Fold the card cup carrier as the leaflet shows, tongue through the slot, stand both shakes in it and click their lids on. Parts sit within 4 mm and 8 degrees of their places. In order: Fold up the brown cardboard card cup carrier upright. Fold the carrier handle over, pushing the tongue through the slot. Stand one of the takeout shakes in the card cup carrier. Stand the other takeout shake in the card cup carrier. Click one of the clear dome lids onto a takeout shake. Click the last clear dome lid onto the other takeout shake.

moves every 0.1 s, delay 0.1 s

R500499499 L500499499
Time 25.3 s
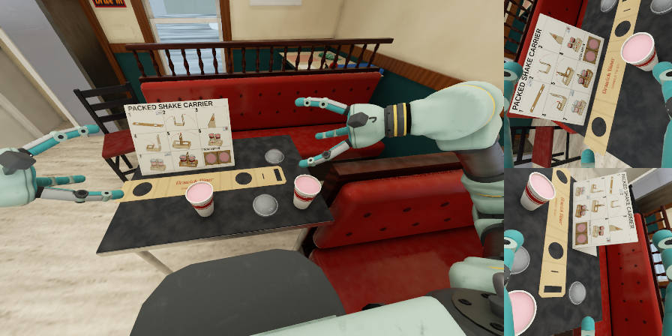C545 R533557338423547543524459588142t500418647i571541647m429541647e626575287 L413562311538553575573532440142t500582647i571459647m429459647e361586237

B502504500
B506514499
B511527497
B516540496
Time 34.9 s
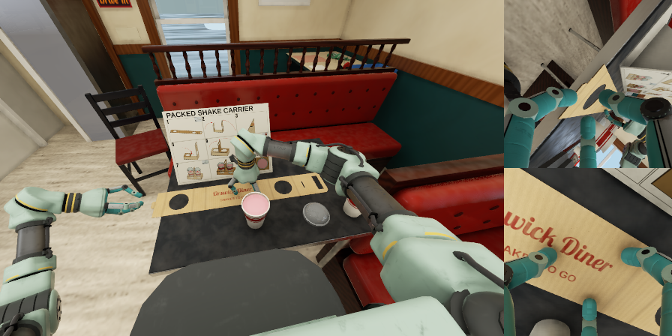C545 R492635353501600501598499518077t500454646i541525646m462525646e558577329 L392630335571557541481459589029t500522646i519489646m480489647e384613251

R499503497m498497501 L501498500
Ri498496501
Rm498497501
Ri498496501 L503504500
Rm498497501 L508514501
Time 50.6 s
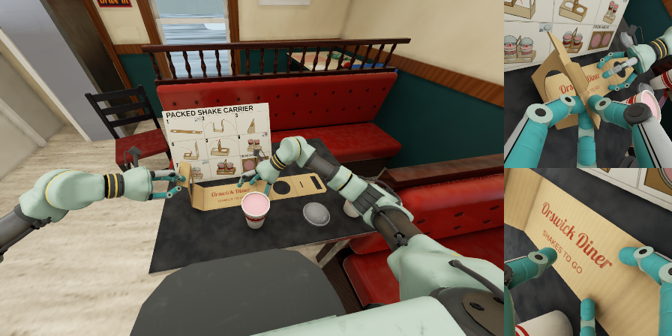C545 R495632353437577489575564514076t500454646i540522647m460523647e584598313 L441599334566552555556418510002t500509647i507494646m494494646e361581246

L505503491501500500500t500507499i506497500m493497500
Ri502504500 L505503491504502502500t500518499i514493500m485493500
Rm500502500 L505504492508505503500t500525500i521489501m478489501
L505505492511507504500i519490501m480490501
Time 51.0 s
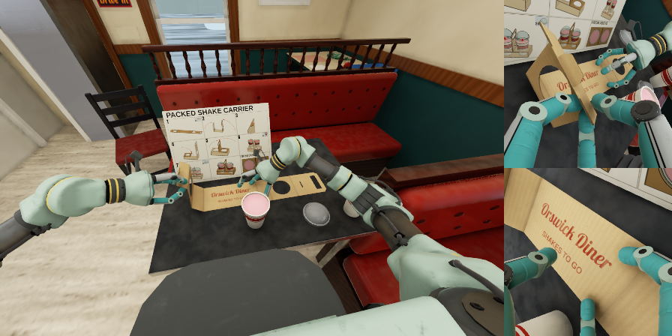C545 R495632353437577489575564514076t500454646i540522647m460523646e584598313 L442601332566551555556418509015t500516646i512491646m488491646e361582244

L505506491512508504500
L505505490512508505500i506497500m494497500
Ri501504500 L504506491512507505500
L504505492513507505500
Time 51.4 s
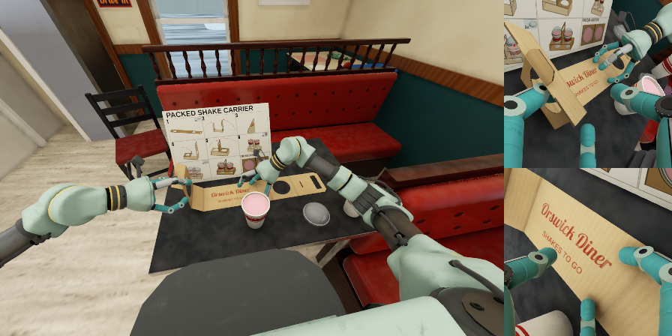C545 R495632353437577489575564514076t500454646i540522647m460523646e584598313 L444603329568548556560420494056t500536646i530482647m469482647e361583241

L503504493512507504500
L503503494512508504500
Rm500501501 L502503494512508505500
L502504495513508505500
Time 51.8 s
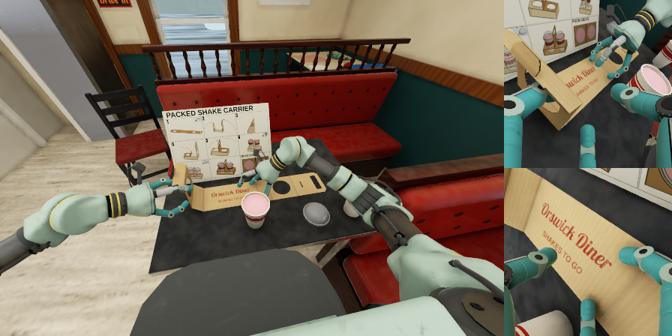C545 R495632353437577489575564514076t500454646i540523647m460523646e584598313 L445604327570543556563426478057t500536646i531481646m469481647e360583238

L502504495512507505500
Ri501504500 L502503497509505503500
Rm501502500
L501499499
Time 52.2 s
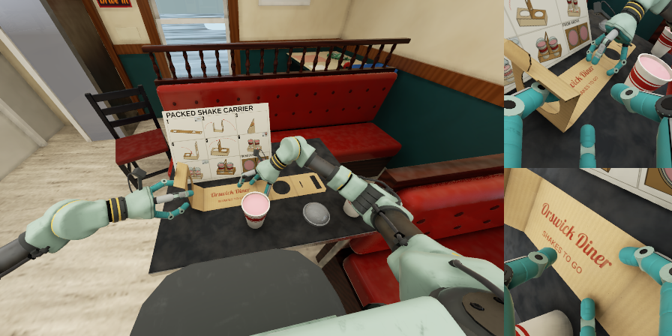C545 R495632354437577489575564514076t500454646i540523647m460523647e584598313 L445606326573540556565433463057t500536646i531481646m469481647e360583236

Ri500504500
hold
hold
Rm501501500 L503500497500500501500
L507501496501500503500
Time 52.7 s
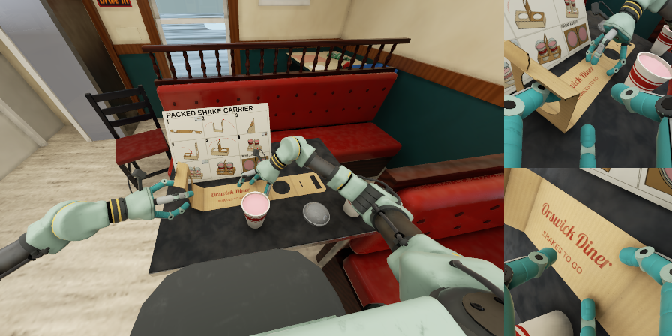C545 R495632354437577489575564514076t500454646i540523646m460523647e584598313 L445606326573539556565434462057t500536646i531481646m469481647e360583236

L519502499504502507500
L531502503507505512500
Ri500503501 L539503507509508515500
L541507509509509516500
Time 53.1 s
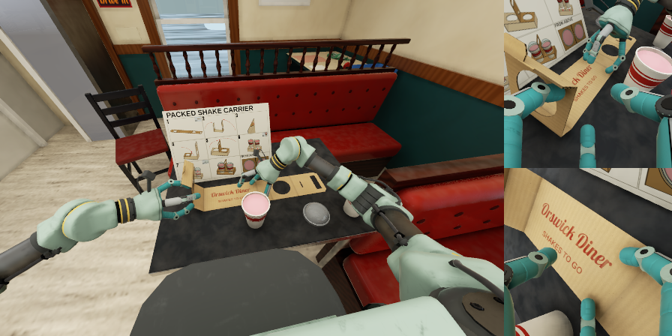C545 R495632354437577489575564514076t500454646i540523646m460523647e584598313 L451607326571542556569441457057t500536646i531481646m469481647e361586240

L540512510510509516500
L538517509510509517500
L535522509510509517500
L531526509509509517500
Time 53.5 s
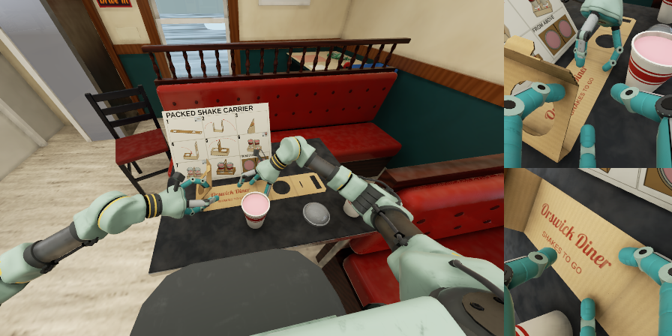C545 R495632354437577489575564514075t500454646i539523647m460523647e584598313 L464612329568550553573460444057t500536646i531481646m469481647e368592252

L526529509509508516500
L521529509508508515500
L514525508507506512500
L509519508505505509500
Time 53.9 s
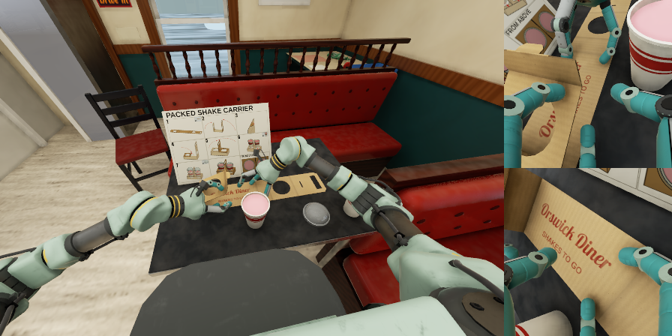C545 R495632353437577489575564514075t500454646i539523647m461523647e583598313 L472622332564556552572479434057t500536646i531482646m469481647e376597262

L505515508504504507500
L503513508504503506500
L503511506
L502509503501501503500
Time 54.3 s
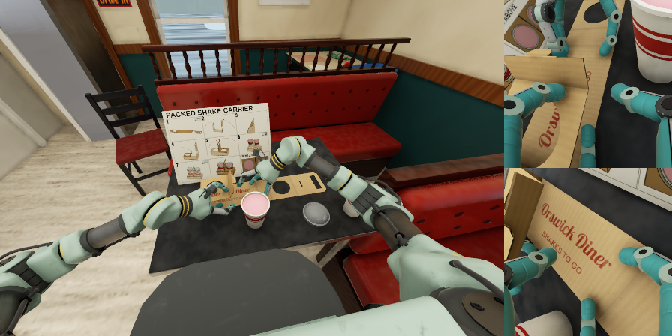C545 R495632353437577489575564514075t500454646i539523647m461523647e583598313 L473627335562559552570489430057t500536646i531482646m469481647e379598265

Ri501503500 L501507501
L500504500
L500503500500500500500m499500500
hold
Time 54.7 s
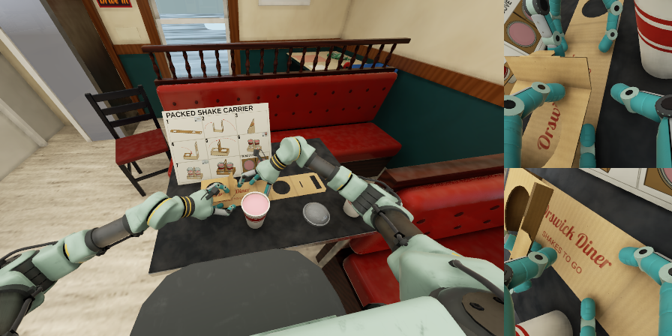C545 R495632354437577489575564514075t500454646i540523647m461523647e584598313 L474629336561560552570491429056t500536646i531482646m471482646e380599266

Lm497499501
Ri500503500 Li500500501m496499501
Lm495498501
hold
R503499499t500507494i493497492m507496491 Lm494498501
R508495500t500511490i490494488m510494487 L501503499i500500499
R518489502500500499500t500513487i489493487m511493487 Lm493497501
R529482505500500498500t500512491i490493492m510494493
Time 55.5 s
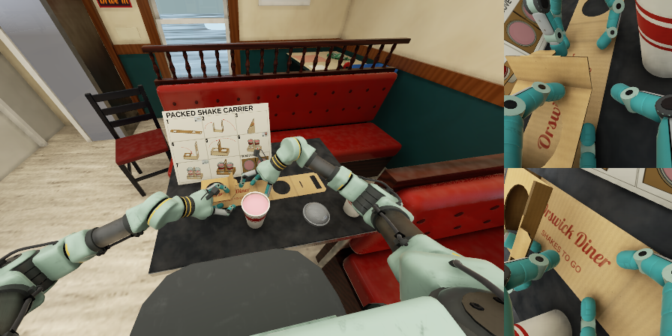C545 R495632353437577489576564514062t500461642i533520641m468519640e584598313 L474629336560560552570491429055t500536646i532482647m471483646e380599266

R541483508501499494500i496498496m504498497 L501503499m492497501
R552488510502499490500i497498499m503498499e524477500 Lm492496501
R559495510503499486500t500502500i497498500m502499500 Lm491496501
R562501511503500483500t500498503i495497498m505497498
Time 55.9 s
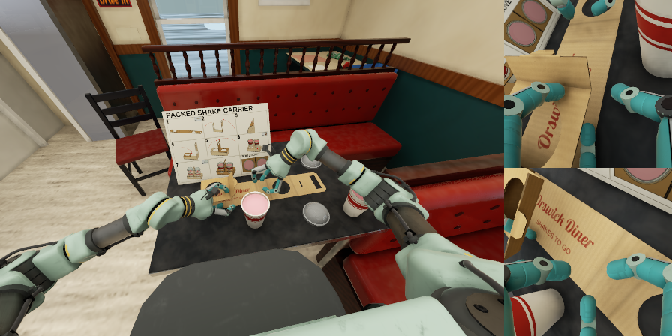C545 R507627356441580489579560515041t500472633i525515633m475514633e591591313 L473629336560560552570491429056t500536646i532481646m471483646e380599266

R562504511503500482500t500504499i484491491m516491491 Lm490496501
R563506512503500482500t500502499i499500500m501499500
R563507511503499482500t500502498 Lm490496501
R563508511503499482500 Lm489496501
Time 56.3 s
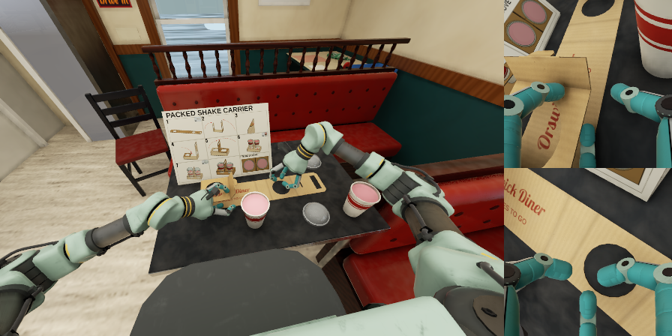C545 R528629360457590493589543517024t500474633i515509628m485509628e599583312 L473629336560560552570491429056t500536646i532481646m470482646e380599266

R562508511503499482500i504502502
R562508511503500482500
R562508511503500482500m499501500
R562508511503500481500 Lm489496501
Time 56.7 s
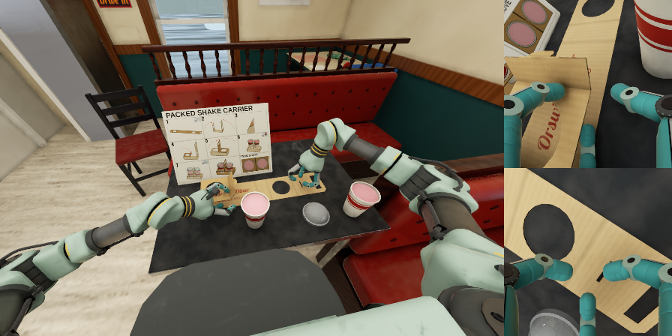C545 R549632364476597496595524519035t500474632i522513632m478512632e605576310 L473629336560560553570491429057t500536646i532482646m470482646e379599266

R557507510503500483500 Lm489496502
R547506509503500486500e505496497 Lm488496502
R533504505502500490500e503499498
hold
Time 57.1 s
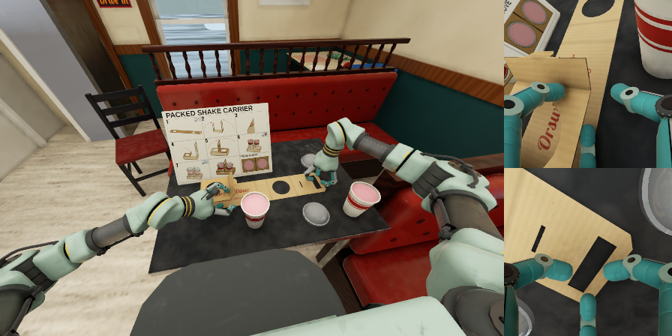C545 R569635368495600499598505519036t500474632i522513633m478513632e609572309 L473629336560560553570491429057t500536646i532482646m469482647e379599267

R507500501
R501499500
hold
hold
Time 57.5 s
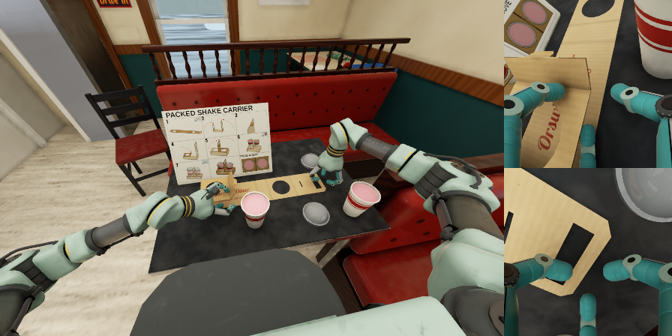C545 R574635369500600500598500519036t500474632i522513633m478513632e609572308 L473629336560560553570491429057t500536646i532482646m469482647e379599267

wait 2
R498499500 Lm488497501
hold
R498499499
hold
Lm488496501
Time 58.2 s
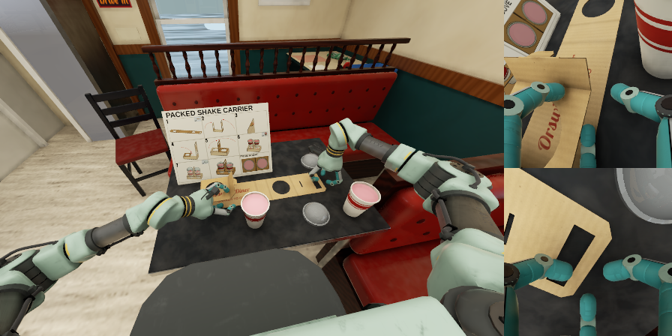C545 R573636369500600500598500519036t500474632i522513633m478513632e609572308 L473629336560560553570491429057t500536646i532482646m469482647e379599267

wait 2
R499500500
R499501500
R499504500
R499506500
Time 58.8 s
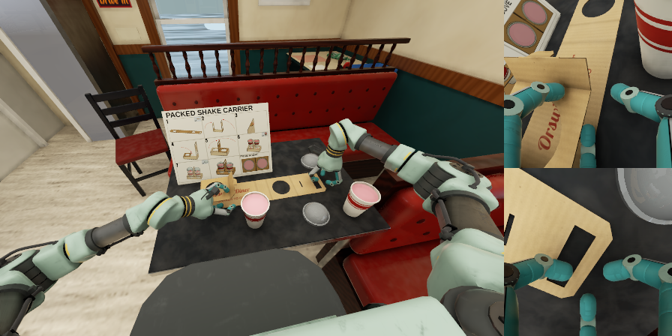C545 R573636369500600500598500519036t500474632i522513633m478513632e609572309 L473629336560560553570491429057t500536646i532482646m469482647e379599267

R499507499
R499506499 Lm488496500
R500505499
R500503499
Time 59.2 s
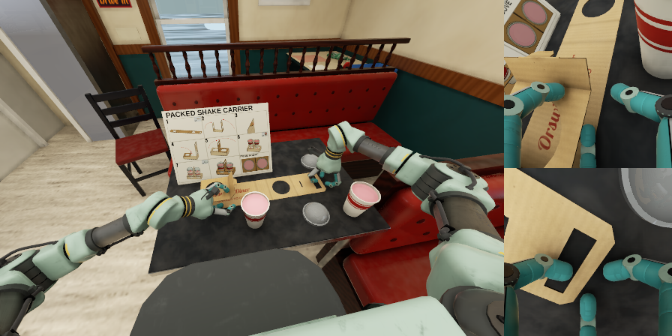C545 R573638369500600500598500519036t500474632i522513633m478513632e608573308 L473629336560560553570491429057t500536646i532482646m469482647e379599267

hold
R499500499 Lm488496501
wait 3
Rt500504500i497498500m503498500
Rt500505500i496498500m504498500
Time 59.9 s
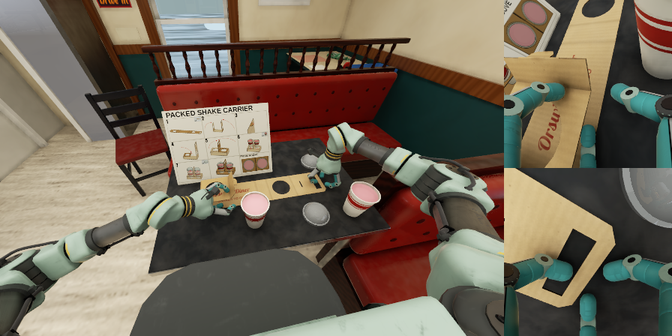C545 R573639369500600500598500519036t500474632i522513632m478513632e608574308 L474629336560560553570491429057t500536646i532482646m469482646e379599267

Rt500505500m504498500
Rt500503500i496498500m504498500
Rt500503500i496498500m504498500
Rm504498500
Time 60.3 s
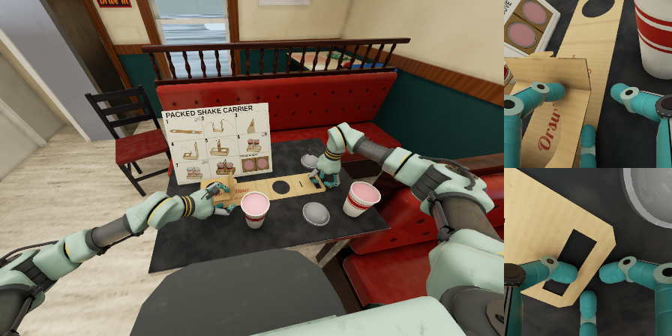C545 R573639369500600500598500519026t500479632i518511632m482511632e608574308 L474629336560560553570491429057t500536646i532482646m469482646e379599267

Rt500503500i496498500m504498500
Rt500503500i496498500m504497500 Lm488496502
Rt500499500
Ri501500500m504497500
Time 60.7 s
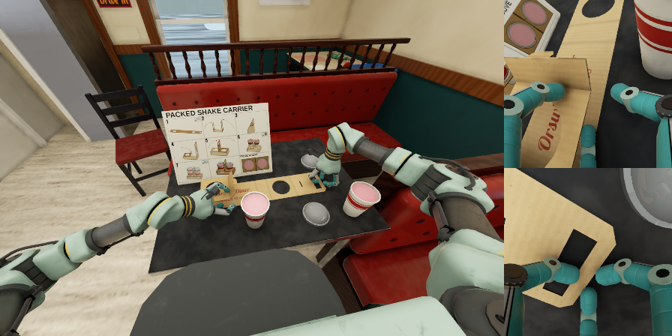C545 R573639369500600500598500519019t500482633i514509632m486509633e608574308 L474629336560560553570491429058t500536646i532482646m468482647e379599267

Rm504497500
Rm504497500
Rm504497500
Rm504496500
Rm504496500
Rm504496500
Rm504496499
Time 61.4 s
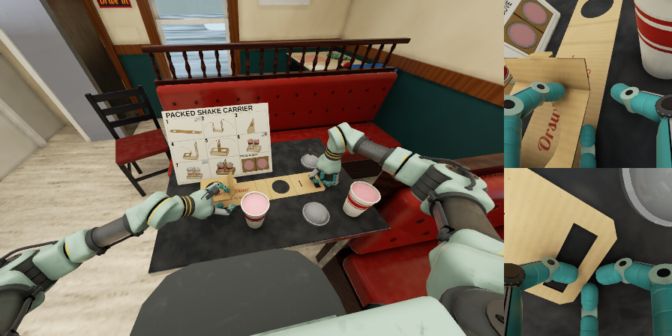C545 R573639369500600500598500519017t500480633i515509632m491507633e608574309 L473629337560560553570491429058t500536646i532481646m469481647e379599267

Rm504495499
Rt500502499i499499499m501497498
Rt500505498i496497498m503495496 Lm488497501
Rm503495496
Ri496498498m504495496
hold
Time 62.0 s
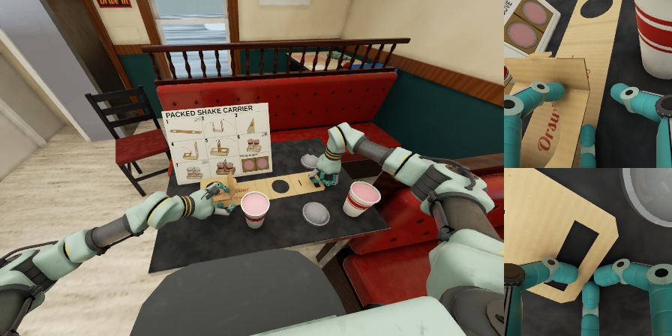C545 R573639369500600500598500519014t500480632i513508631m493507633e608574309 L473629337560560553570491429058t500536646i532482646m469481647e379599267

hold
R499497500
R499495500
R499491500
R499488499
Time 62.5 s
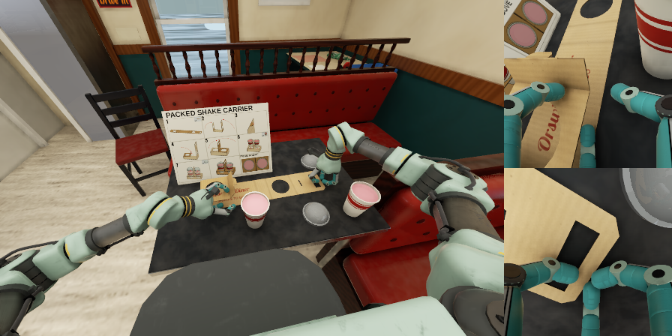C545 R573639369500600500598500519012t500481633i511507630m494508633e608574308 L473629336560560553570491429058t500536646i532482646m469481647e379599267

R498485499
R498485499 Lm488498500
R498485499
R498484499
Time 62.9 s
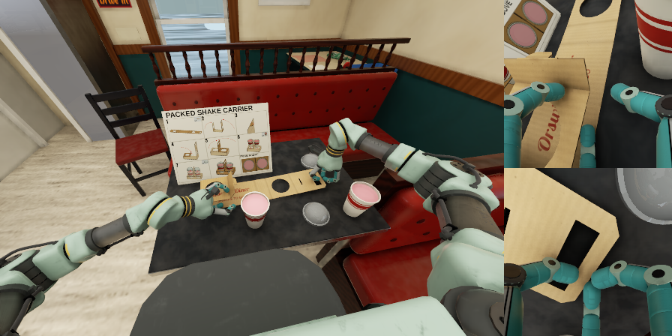C545 R573635369500600500598500519012t500481633i511507630m495508632e609572309 L473629336560560553570492429058t500536646i532482646m469482647e379599267

R498481499500499502500
R498477499499500505500
R498473499499500508500
R497470499498500510500
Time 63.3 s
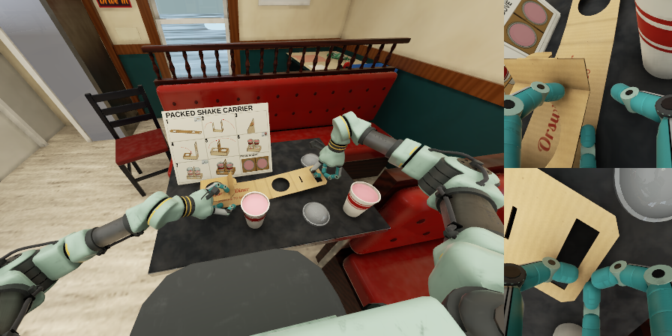C545 R572630369498600500598502520011t500480633i511507630m495507631e610569309 L473629336560560553570492429057t500536646i532482646m469482646e379599267

R495469498498500512500
R493469498497500513500 Lm488497501
R492471498497500514500
R491471498497500513500m501497500
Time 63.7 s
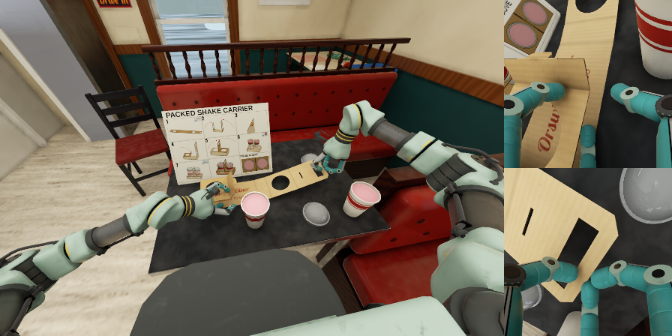C545 R570619369484599497597517520010t500480634i511506630m496504630e612566308 L474629336560560553570492429057t500536646i532482646m469482646e379599267

R490471498498500513500
R489471498498500513500
R488472497498500512500
R487472497498500511500
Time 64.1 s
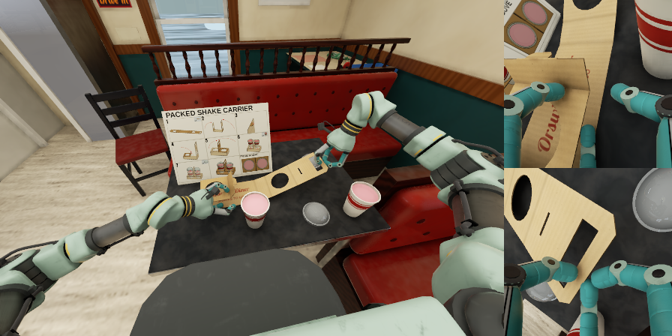C545 R566610368469595494593531519009t500480634i511506630m497503629e613563307 L474629336560560553570492429057t500536646i532482646m469482646e379599267

R486473497498500509500
R486473496499500508500
R485473496499500507500
R484474496499501506500 Lm488498502
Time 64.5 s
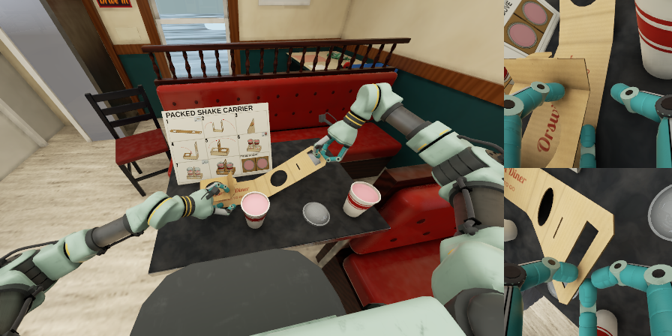C545 R561602367460591492589541519008t500480634i511506630m497502630e612562308 L474629336560560553570492429057t500536646i532482646m469482646e380599266

R483475496499501506500t500507496i498499500m502499499 Lm487498502
R481475496499500506500
R480476496499500506500t500506497
R480477496499500506500i498499499m502499499
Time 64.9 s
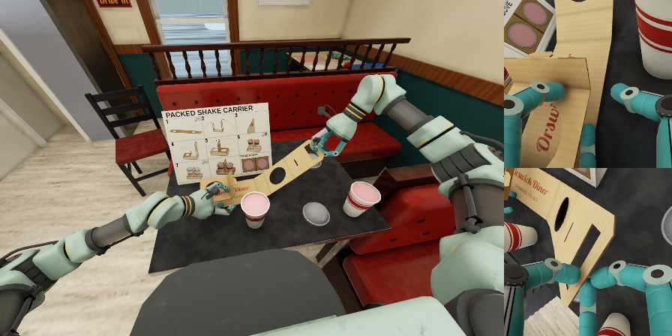C545 R556594366454588491586547518005t500483633i510506630m497501630e612560309 L474629336561560553570492429056t500536646i532482646m470482647e380599266

R483481496499500505500t500505497 Lm485497501
R486484497499500504500i497499499m503499499
R491490497499500503500 Lm486497501
Rt500502499
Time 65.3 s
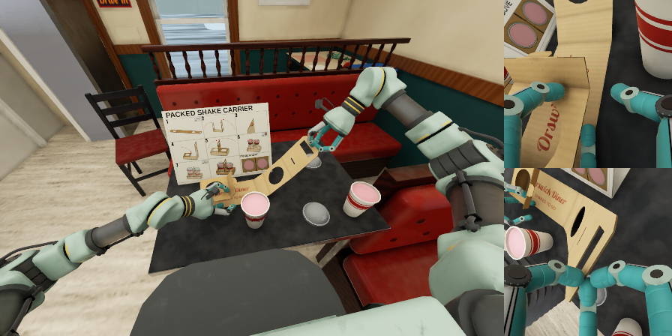C545 R550588365449585490584552517003t500487631i510506630m498502630e610559310 L473629336560560553570492429057t500536646i532482646m469482647e379599266

Rm503498499 Lm486497501
Ri497498499
hold
hold
R498499500503502502500m502499498e501508498 Lm486496500
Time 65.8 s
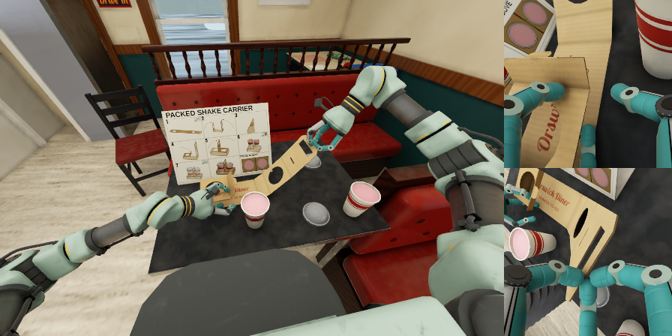C545 R550588365448585490583553517002t500487631i510505631m498501631e610559310 L473629336560560553570492429057t500536646i532482646m469482647e379599266

R497499501507504503500t500501500i499500500m497502500
R497500502509506505500t500500501i501501501m492505501
R497500502510507505500t500499501i502502501m490505502
R496500502510507506500m491504502
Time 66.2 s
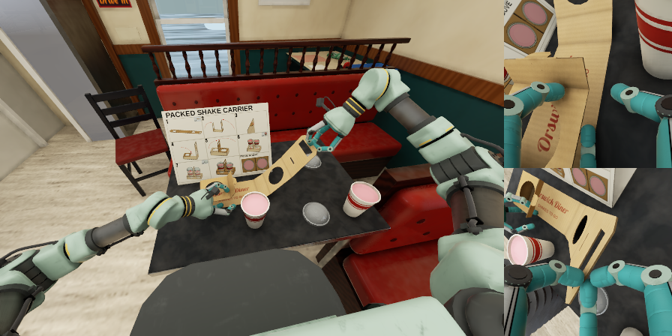C545 R549588366445583498582555517006t500487632i510506632m494504631e612562308 L474629336560560553570492429058t500536646i532482646m468482647e379599266

R496499502510507505500
R496499502510506506500m498501500
R496500502510506505500
R497500502511506506500
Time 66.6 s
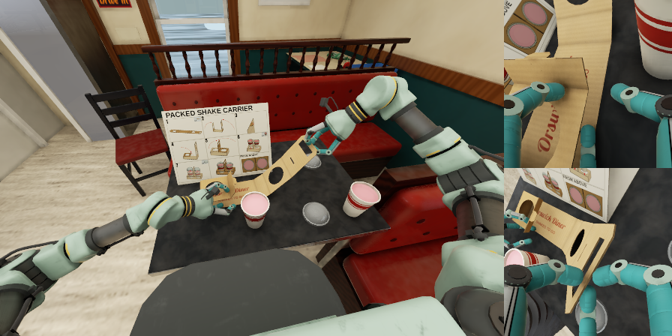C545 R548588367440579511579558517013t500486632i512507632m487507633e615567304 L474629336561560553570492429058t500536646i532482646m468482647e379599267

R497500502510506505500 Lm487497501
R497499501507505504500
hold
hold
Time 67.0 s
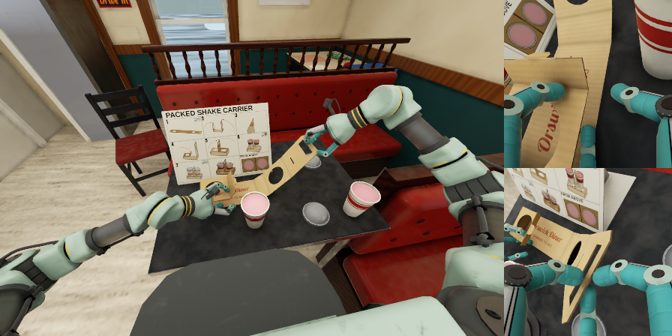C545 R547589368437574522578560518013t500486632i512507632m488507633e618570299 L473629337560560553570492429058t500536646i532482646m468482647e379599267

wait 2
Rt500505500i496497500m504497500
hold
Rt500505500m504497500
Ri496497500m505497500
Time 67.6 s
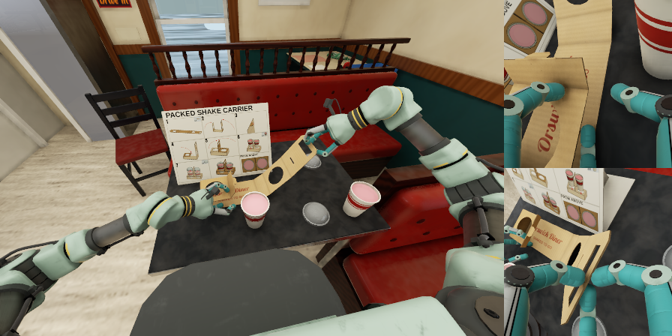C545 R547588368436574523577561518007t500489633i510506633m490506633e619571299 L473629337560560553570492429058t500536646i532482646m468482647e379599267

Rt500499500i500500499m505497500
Ri501500499m505497499
Rt500506496i494496495m506496494 Lm487497502
Rt500515489i482490485m516490483
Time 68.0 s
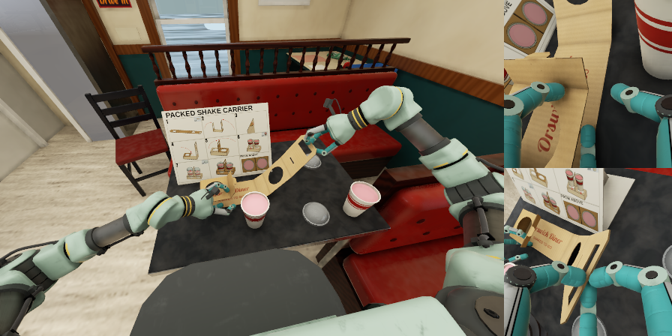C545 R547588368436574523577561518003t500489633i508505633m493505634e619571299 L473629337560560553570492429058t500536646i532482646m468482647e379599267

Rt500522481i474485472m524485470
Rt500523480i474484469m525484468
Ri474484469
Lm487497501
hold
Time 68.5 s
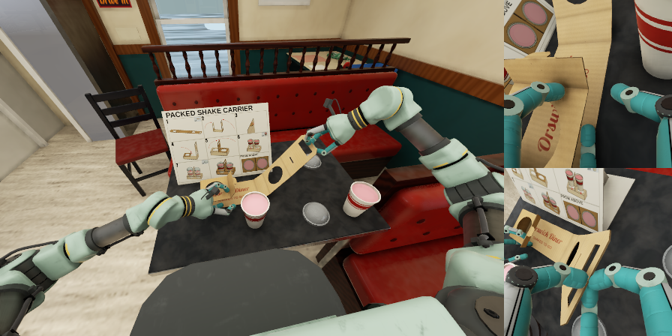C545 R547588368437574523577561518000t500491632i506505632m495505632e619571299 L473629337561560553570492429057t500536646i532482646m469482647e379599267

hold
R492494498501500498500
R485488496501500496500
R472480493502500494500
R462476491502499492500
R454476489502499490500
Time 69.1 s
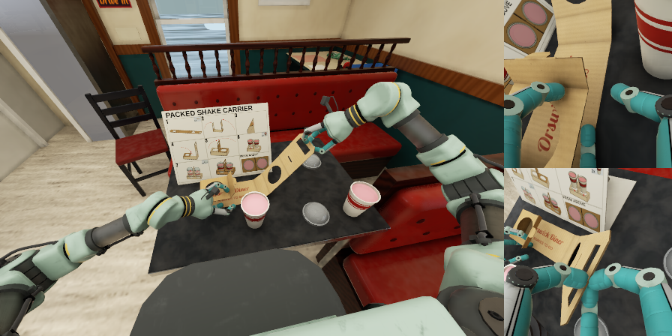C545 R543586368439575524579558519000t500491632i506505632m495505632e617569301 L473629337560560553570492429057t500536646i532482646m469482647e379599267

R450478488502500490500
R448484488502500492500
R447490488e465495529
R447498488501500498500e464502526 Lm487497500
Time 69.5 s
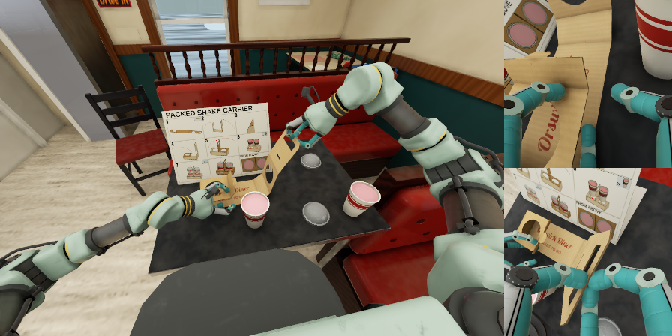C545 R529579364447581526585549520000t500491632i506505632m495505632e609564311 L473629337561560553570492429057t500536646i532482646m469482647e379599267

R448505488e464508523
R452514488500500501500
R456524489499500503500
R462533490499500504500
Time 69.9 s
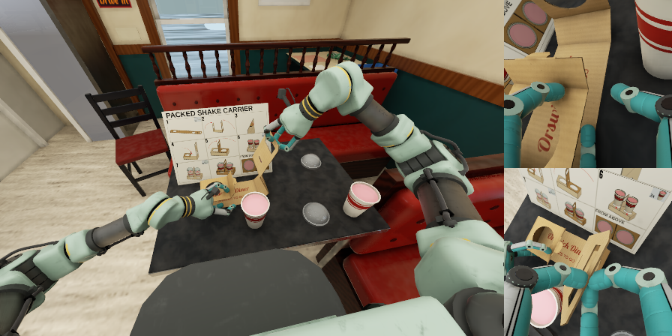C545 R512580360449582527586547521000t500491632i506505632m495505632e598566318 L474629337561560553570492429057t500536646i532482646m469482647e380599266

R468540492499500504500
R476545494499500504500
R481546495499500504500
R484537495500500502500
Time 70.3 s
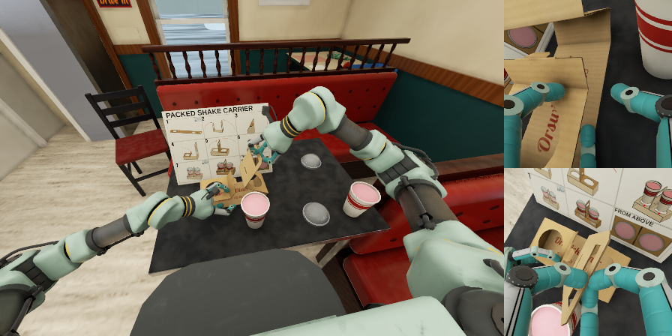C545 R501592358446580526584550520000t500491632i506505632m495505632e592575319 L474629337561560553570492429057t500536646i532482646m469482647e380599266

R485524495500500500500
R486513496501500498500 Lm487497501
R489508497
hold
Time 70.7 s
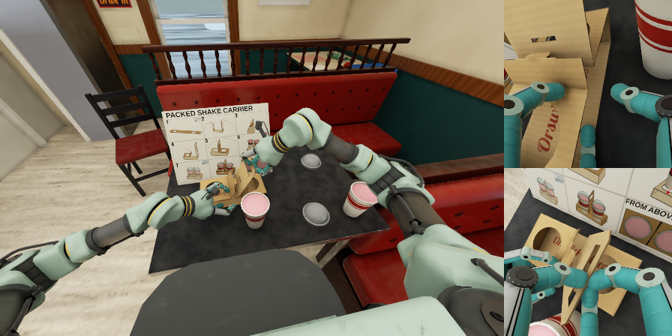C545 R496602356445580526584551520000t500491632i506505632m495505632e589582318 L474629336560560553570492429057t500536646i532482646m469482647e380599266

hold
hold
hold
hold
hold
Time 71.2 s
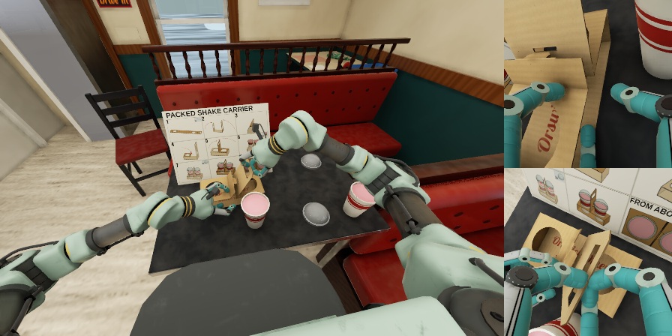C545 R494604356446580526584550520000t500491632i506505632m495505632e587582319 L474629337561560553570492429058t500536646i532482646m469482647e380599266

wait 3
R498500499
R497499498500500501500
R496499498
R495498498
R495497498
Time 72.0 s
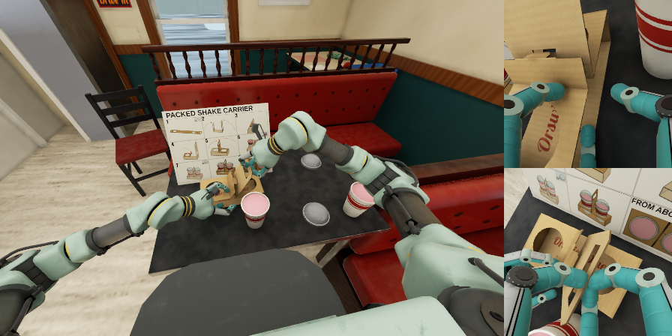C545 R494604356446580526584551520000t500491632i506505632m495505632e587583319 L474629336561560553570492429057t500536646i532482646m469482647e380599266

R495497498
R495496498 Lm487497501
R494496498 Lm487497502
R494496498
